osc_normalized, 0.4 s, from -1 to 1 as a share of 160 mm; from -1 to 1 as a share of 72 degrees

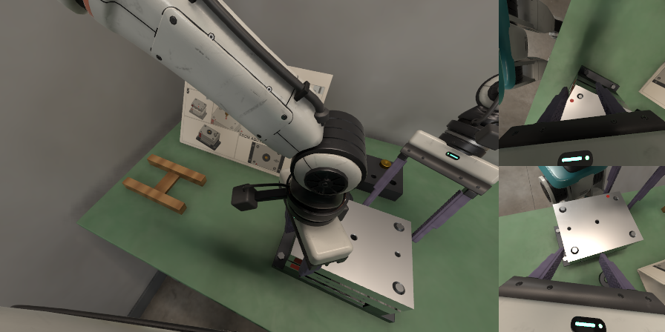R 376 -256 123, -40 35 -85, 67 74 0, 89. L 294 -66 123, 1 -7 -100, 95 32 -1, 68. Base. Head 7 50. Camera 147 8 526, 63 7 -77, 12 -99 0

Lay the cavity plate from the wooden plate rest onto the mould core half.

[-0.002, -0.005, -0.085, -0.002, -0.011, -0.001, -0.27, 0.000, 0.006, -0.080, 0.008, 0.006, -0.003, 0.02, 0.000, 0.000, 0.000, 0.000, 0.000]
